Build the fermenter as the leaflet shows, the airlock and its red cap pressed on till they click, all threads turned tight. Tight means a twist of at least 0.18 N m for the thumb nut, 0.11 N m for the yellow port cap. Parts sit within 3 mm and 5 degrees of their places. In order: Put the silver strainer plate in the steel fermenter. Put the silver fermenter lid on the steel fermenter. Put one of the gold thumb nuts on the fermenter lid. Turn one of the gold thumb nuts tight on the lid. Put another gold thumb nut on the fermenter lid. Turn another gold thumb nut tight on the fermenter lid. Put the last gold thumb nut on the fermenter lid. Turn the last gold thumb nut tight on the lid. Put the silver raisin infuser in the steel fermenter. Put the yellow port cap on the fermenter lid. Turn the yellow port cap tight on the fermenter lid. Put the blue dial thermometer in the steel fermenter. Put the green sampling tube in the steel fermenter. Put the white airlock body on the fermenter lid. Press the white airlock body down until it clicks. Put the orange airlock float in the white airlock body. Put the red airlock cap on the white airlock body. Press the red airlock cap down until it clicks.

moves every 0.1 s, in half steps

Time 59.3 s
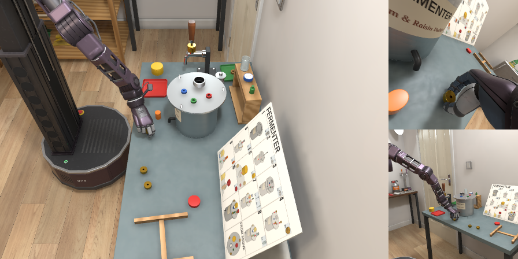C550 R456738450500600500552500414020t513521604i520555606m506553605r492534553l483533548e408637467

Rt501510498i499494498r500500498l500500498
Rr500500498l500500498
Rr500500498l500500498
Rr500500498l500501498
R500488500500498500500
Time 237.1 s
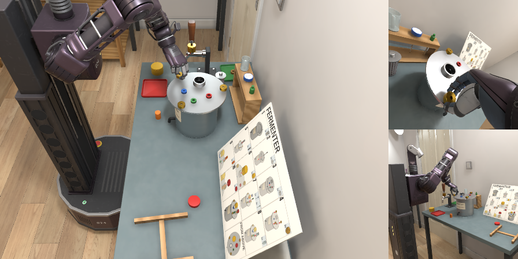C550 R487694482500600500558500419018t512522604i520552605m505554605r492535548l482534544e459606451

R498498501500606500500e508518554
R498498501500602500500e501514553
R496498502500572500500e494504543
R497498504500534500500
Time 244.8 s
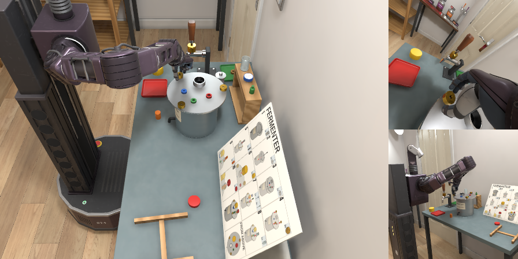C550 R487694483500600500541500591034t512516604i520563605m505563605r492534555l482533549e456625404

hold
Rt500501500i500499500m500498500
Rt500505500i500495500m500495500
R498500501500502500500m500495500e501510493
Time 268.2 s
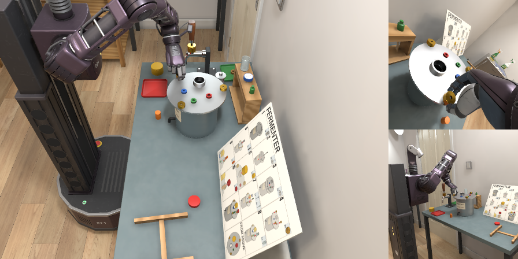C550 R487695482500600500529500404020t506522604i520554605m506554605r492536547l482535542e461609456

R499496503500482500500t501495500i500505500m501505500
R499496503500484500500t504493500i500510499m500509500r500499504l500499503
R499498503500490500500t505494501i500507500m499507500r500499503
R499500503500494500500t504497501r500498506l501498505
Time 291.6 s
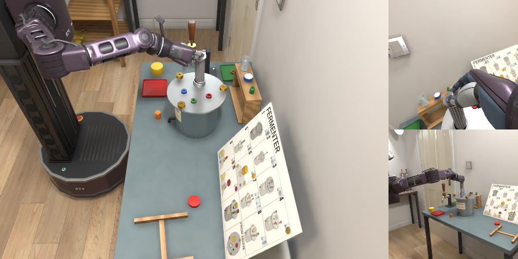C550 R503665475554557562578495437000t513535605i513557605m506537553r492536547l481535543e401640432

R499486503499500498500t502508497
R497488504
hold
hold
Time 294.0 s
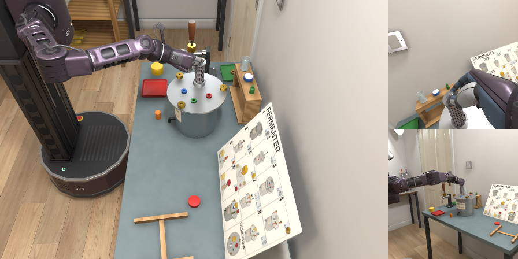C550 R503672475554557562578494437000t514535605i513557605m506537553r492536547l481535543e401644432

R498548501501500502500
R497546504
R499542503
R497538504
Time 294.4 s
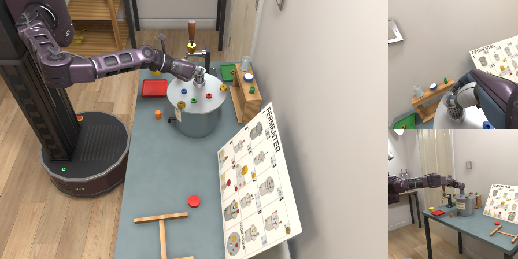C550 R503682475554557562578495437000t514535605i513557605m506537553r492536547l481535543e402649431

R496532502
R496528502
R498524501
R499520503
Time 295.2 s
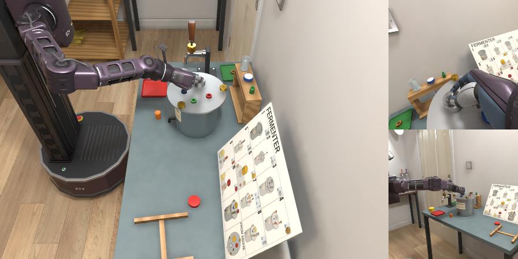C550 R503691475554557562578495437000t514535605i513557605m506537553r492536547l481535543e403654432

Rt500508497
R496498502
hold
Rt500504499i500496499
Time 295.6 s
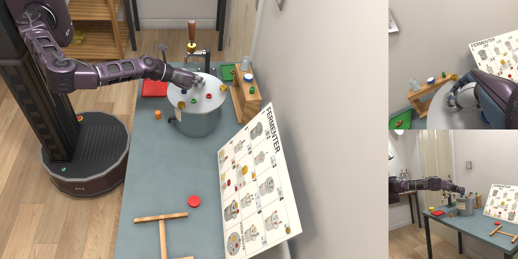C550 R503691475554557562578495437000t513535604i513557605m506537553r492536547l481535543e403654432

Rt501500500i500499500
Rt500498500i500502500
Rt501496500i501504500
Rt500485500i500509500m500499502r500500501l500500501
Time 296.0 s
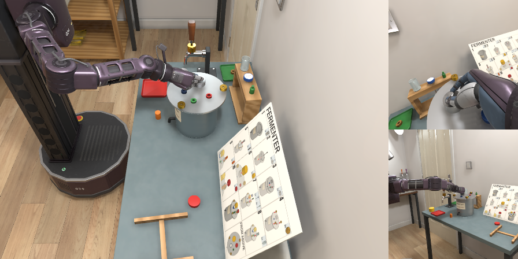C550 R503691475554557562578495437002t513533605i513558606m506537553r492536547l481535543e403654432

Rt500485500i500507500m500500505r500498505l501498503
Rt499489500i499501500m500499506r500499503l500499503
Ri499495500m500499506r500498505l501498504
R497492499i500495500m499500505r500500503l500499503
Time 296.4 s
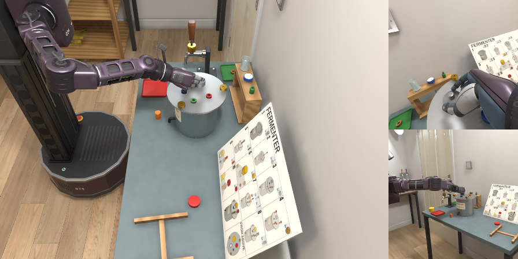C550 R503691475554557562578495437017t513520605i512563606m506536559r492535551l482534546e403654432

R494480496l501499503
R490466494r500500502
R487460491m500500501
R488462490l500500501
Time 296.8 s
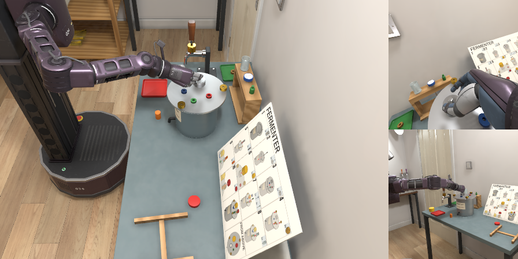C550 R501685474554557562578495437017t513519605i513561606m505537562r492534554l482533549e401651430

R492468493r500500501
R494478496e492484497
Rr500499501
hold
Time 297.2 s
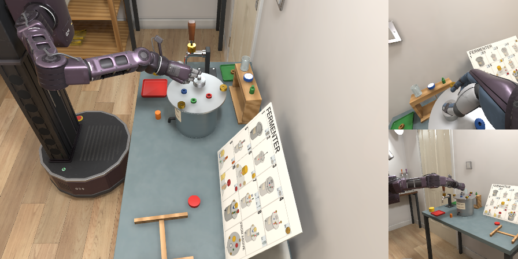C550 R500681472554557562578495437017t513519605i513560606m505536562r492534555l482533550e399648430

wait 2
Rt500497501i500504501m500500504
Rt500488501i501513501m499503517
Rt500478500i503522500m499520536
Rt500475498i506523498m499546538
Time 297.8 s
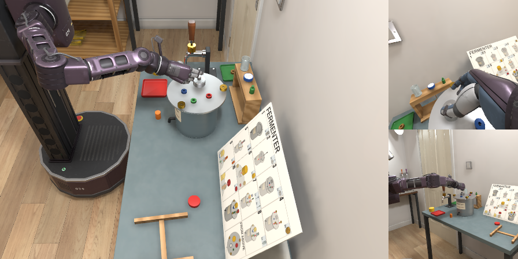C550 R500681472554557562578495437027t513513606i513568607m504536572r492533555l482533550e399648430

Rt500480497i505516497m501546526
Ri504508498m501536509
Rm501517500
hold
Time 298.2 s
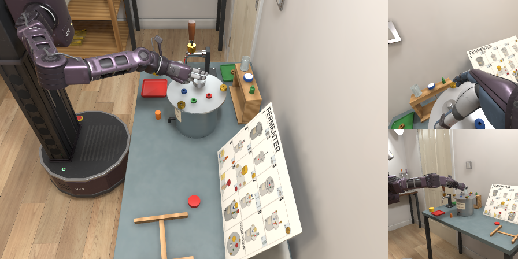C550 R500681472554557562578495437081t513490603i519589604m505587606r492533555l482533550e399648430

hold
hold
hold
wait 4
R493484512495494503500t500509501i500492501m500494500
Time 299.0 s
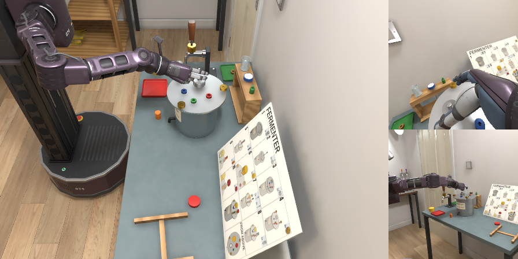C550 R500681472553558562578495437081t513489603i520589604m505589605r492533555l482533550e399648430

R486474527490488507500
R473486553484482512500t500508501i500493501
R459512576480478514500t500502500i500499500m500499500
R450532589477474516500t500506501i500497500m500496500r500500499
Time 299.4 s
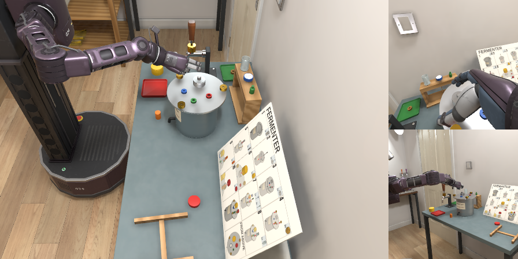C550 R495680481543566561584495446072t513498604i520581605m505584605r492533555l482533550e400644431

R446538595475472517500t500501500i500499500r500501500e523476520
R445538598472472516500e531472527
R444538600471472514500t500498500r500500501e540472536
R445538598471472514500
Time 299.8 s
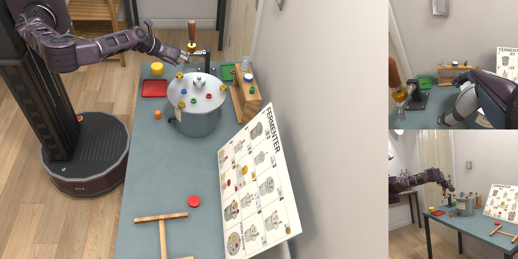C550 R483689502522582553594496466068t513499604i520580605m505580605r492534556l482533550e406639436

R445538598470472512500
R444538599469472510500
R444538600470472508500
R444540599470472508500e556476579
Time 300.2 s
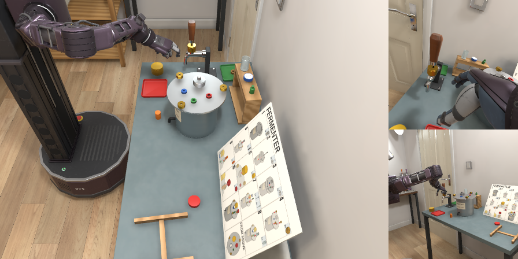C550 R472697520508592537599498485069t513499605i520580605m505580605r492534556l482533550e417635447

R444540599470472506500
R446546595470474503500
R450554589470474501500
R458566574471476501500
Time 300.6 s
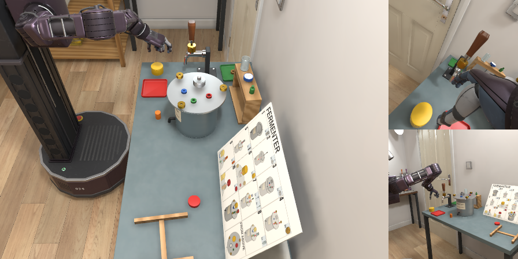C550 R461707538501598518600499504069t513499605i520580605m505580605r492534556l482533550e428633466

R467572556475478499500
R480570536479480499500
R486562522482484500500e520528550
R494552510486488498500e514522538
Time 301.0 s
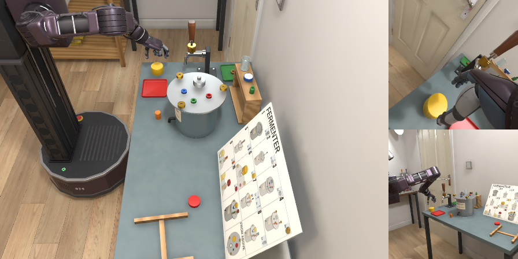C550 R458721544500600504599500516069t513499605i520580605m505580605r492534556l482533550e435639480

R496538506490490498500
R497522504
R498508501497498499500
hold
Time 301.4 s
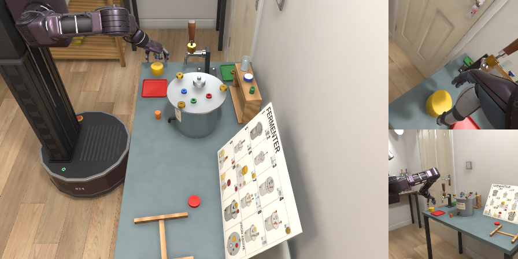C550 R458725544500600500598500519069t513499605i520580605m505580605r492534556l482533550e436642484

hold
hold
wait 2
R499520503
R499538503
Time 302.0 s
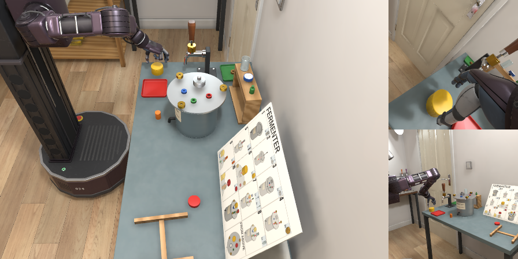C550 R457727544500600500598500519069t513499605i520580605m505580605r492534556l482533550e436642484

R498546501
R498542501
R498534501
R499524503
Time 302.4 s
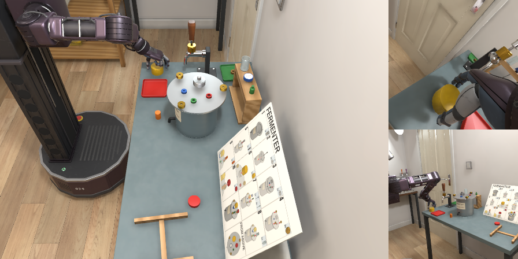C550 R458735544500600500598500519069t513499605i520580605m505580605r492534556l482533550e437650485

R498514501
hold
R498500501
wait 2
Rt500504500i500495500m500495500
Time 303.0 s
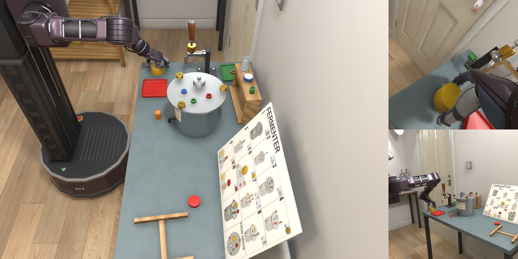C550 R458736544500600500598500519069t513499605i520580605m505580605r492534556l482533550e437651485

hold
Rt500504500m500495500
Rt500504500i500496500m500495500
Rt500504500i500495500m500495500
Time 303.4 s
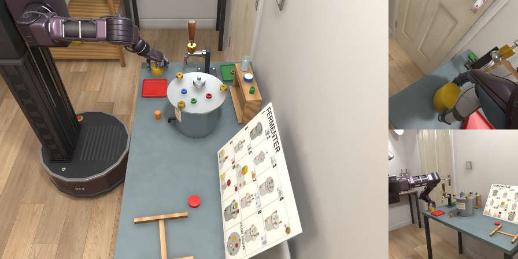C550 R458736544500600500598500519057t513504605i520574605m505574605r492534556l482533550e437651485

Rm500495500
Rt500504500i500495500m500495500
Rt500500499i500495500m500495500
Rt500499500i500499500m501500500
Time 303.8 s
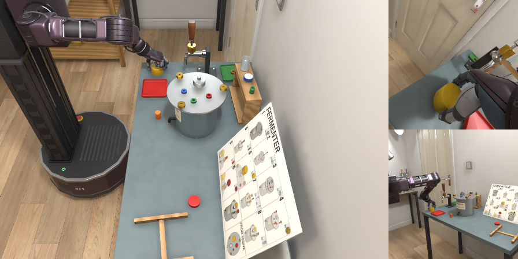C550 R458736544500600500598500519052t513505605i520570605m505570605r492534556l482533550e437651485

Rt500506500i500499500m500499500r500500499
Rt500514500i500497500m500497500r500500497l500500498
Rt501518499i500494500m500493499l501500498
Rt501515499
Rt501515499i499491499m500490498r500500498l501501498
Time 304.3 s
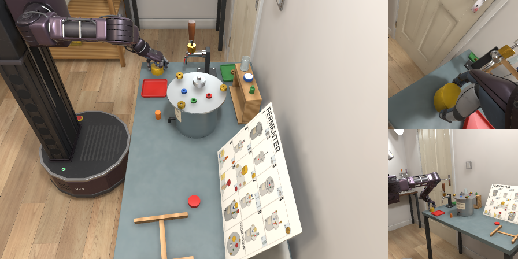C550 R457736544500600500598500519050t513507605i520570606m505570605r492534553l482533548e437651485

Rr500500498
Rr500500498l500500498
Rr500500498l500500498
R498496501
R498478501500496500500t501516498r500500498l500500498e497490490
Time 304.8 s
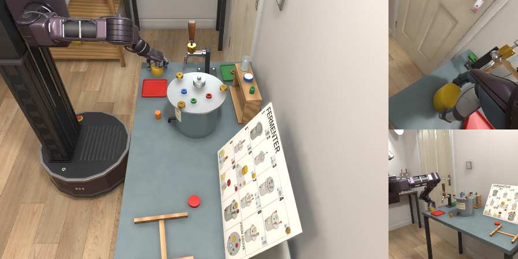C550 R458736544500600500598500519050t513507605i520569605m505569605r492534551l482533546e437651485

R498452501500490500500e493478472
R493426499500478500500e487452460
R488406497500468500500r500501498l500501499
R482394495500462500500
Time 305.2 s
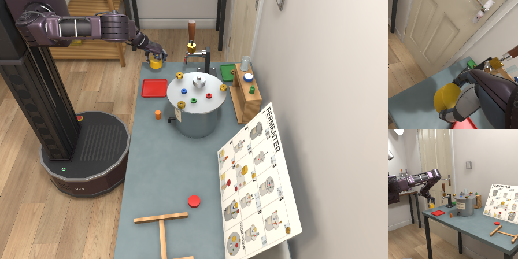C550 R457723544500600500595499532050t513507604i520569605m505569605r492534549l482533544e435642479

R479392494500460500500
R478392495499460503500
R478390495499460503500
R479396494500462500500r499501499l500501499
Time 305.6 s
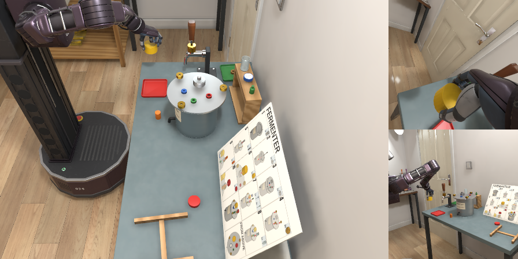C550 R453702542500600500583500556050t513507604i520569605m505569605r492534548l482534543e426624470

R482406495500464500500e449442463
R485420496500470500500
R488432497500474500500
R488446499500480500500
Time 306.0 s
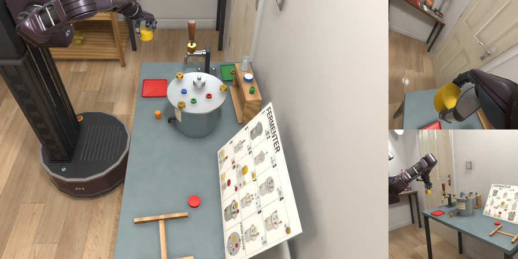C550 R450685541500600500569499573050t513507604i520569605m505569605r491535547l482535543e417614464

R491460500500484500500
R496478500
R498492501
hold
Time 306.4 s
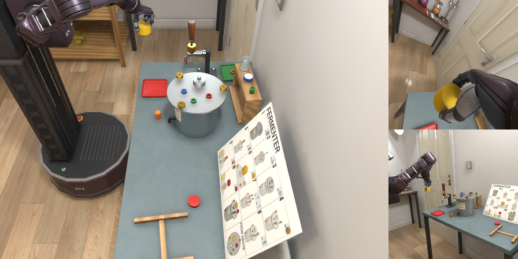C550 R449680540500600500563499577050t513507604i520569605m505569605r491535547l482535542e415613462

hold
B501498500
B504491500
B509481500
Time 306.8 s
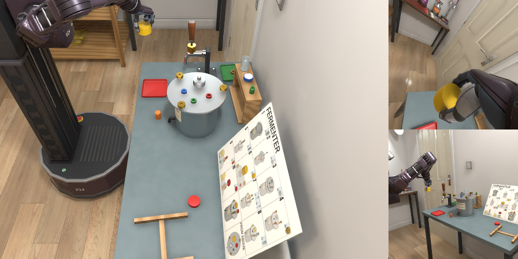C550 R449680539501600500563500577050t513507604i520569605m505569605r491535547l482535542e415613461

B515471500
B520462501
B523454501
B526448501
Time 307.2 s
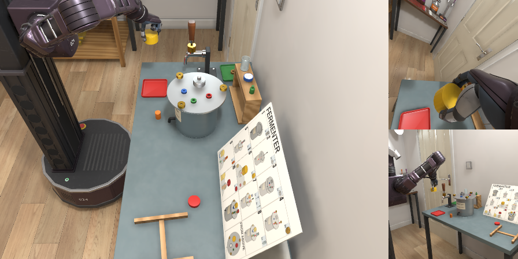C550 R459680522500600500563500577050t513507604i520569605m505569605r491535547l482535542e423613446

B528443500
B530441500
B531439501
B531439501
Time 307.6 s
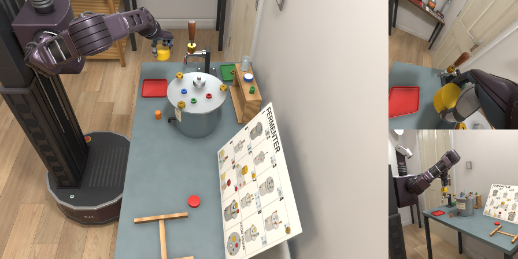C550 R472680496500600500563499578050t513507604i520569605m505569605r491535547l482535542e437613421

B529441501
B526446500
B524452500
B521459501
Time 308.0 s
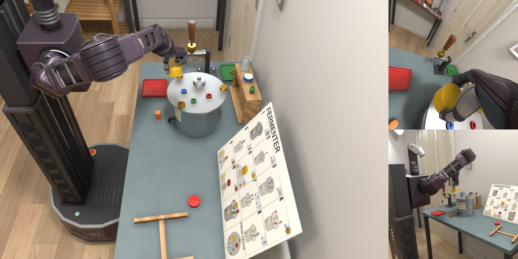C550 R483680474500600501563499578050t513507604i520569605m505569605r491535547l482535542e449613398

B516468501
B512477500
B507486500
hold
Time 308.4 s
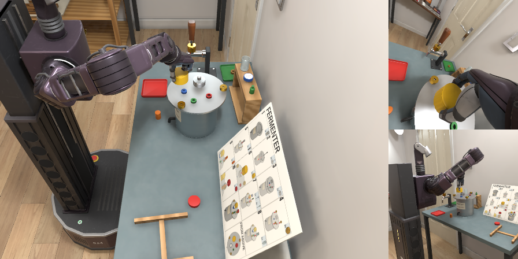C550 R488680466500600501563499578050t513507604i520569605m505569605r491535547l482535542e455613388

hold
hold
hold
hold
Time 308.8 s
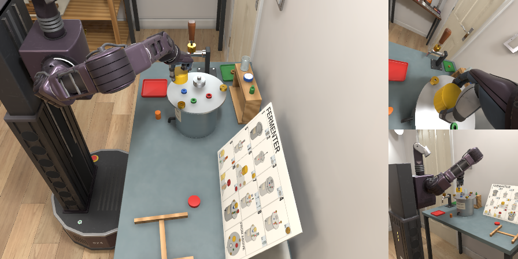C550 R488680466500600500563499578050t513507604i520569605m505569605r491535547l482535542e455613388

hold
hold
hold
R508484507
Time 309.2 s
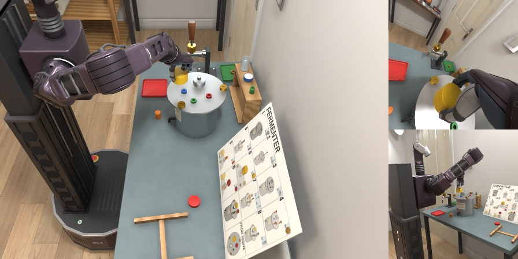C550 R488680466500600500563500578050t513507604i520569605m505569605r491535547l482535542e455613387

R520472513
R541482525
R557502535
R562516536
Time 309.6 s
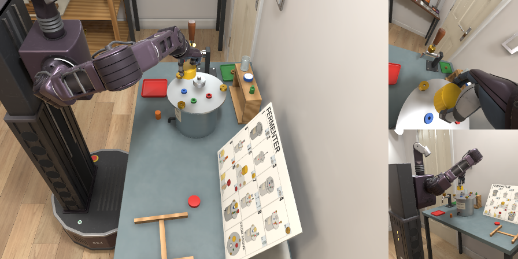C550 R497678471500600500563500578050t513507604i520569605m505569605r491535547l482535542e458614391

R556516533
R541512525
R528508517e515510522
R516504510e507502514
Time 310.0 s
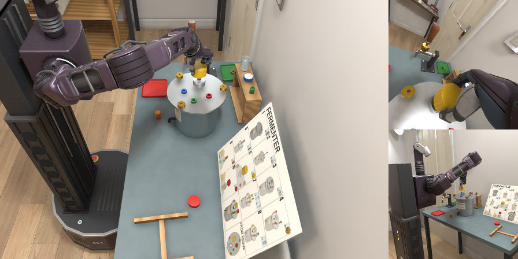C550 R505680475500600500563500578050t513507604i520569605m505569605r491535547l482535542e463618397

R505500506
hold
R499498503
hold
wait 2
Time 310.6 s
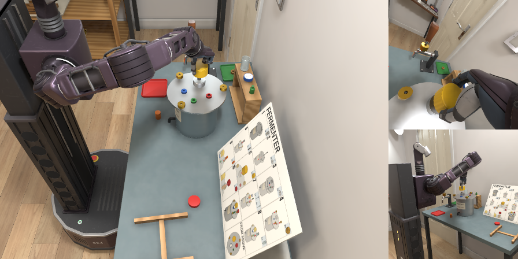C550 R506680475500600500563499578050t513507604i520569605m505569605r491535547l482535542e464618398

R496502502
R496506502
R496510502
R497510504499500498500
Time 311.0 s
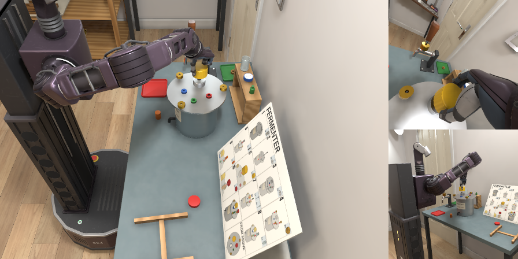C550 R505681475500600500563499578050t513507604i520569605m505569605r491535547l482535542e464618398

R497510504
R497510504
R498510501
R498510501
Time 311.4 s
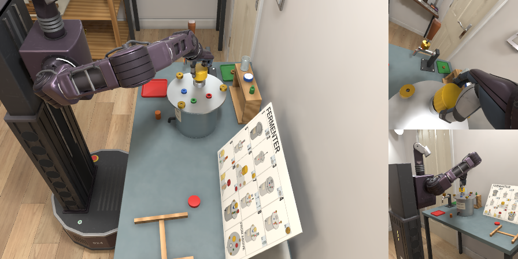C550 R505684475501600500563499578050t513507604i520569605m505569605r491535547l482535542e464619399

R498510501
R497510504t500516499r500501500
R497510504
R499510503
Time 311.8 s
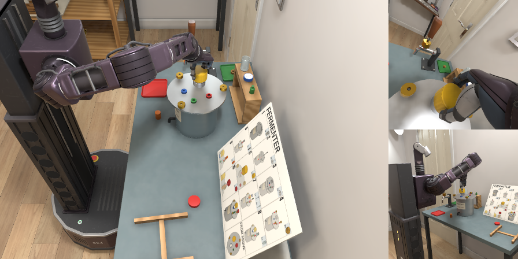C550 R505686475501600500563499578050t513506604i520569605m505569605r491536547l482535542e465619399

R498510501
R498510501
R497510504
R499510503
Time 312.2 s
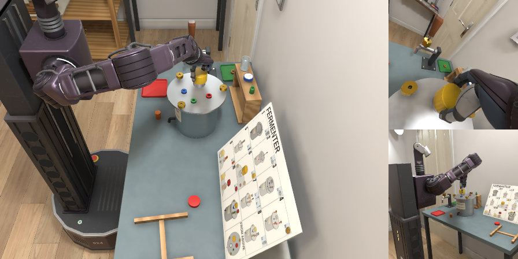C550 R505688475501600500563499578050t513506604i520569605m505569605r491536547l482535542e465620399

R499510503
R498510501
R498508501
hold
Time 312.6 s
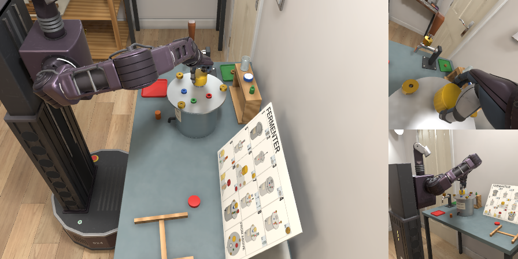C550 R505690475501600500563499578050t513506604i520568605m505569605r491536547l482535542e466621400

R499502503498500501500
hold
hold
R498502501500516500500t501519498
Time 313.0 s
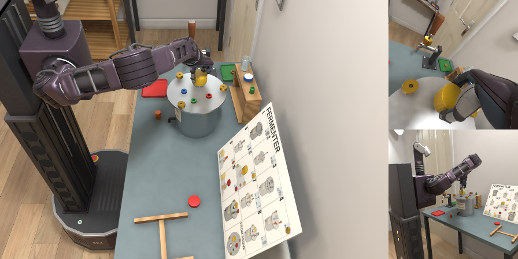C550 R505690475501600500563500578050t513506604i520568605m505568605r491536547l482535542e466621400

R500504500500534500500t501520498i499492499m500491498
R500504500498564501500e499484530
R500504500499588503500
R500504500500602500500
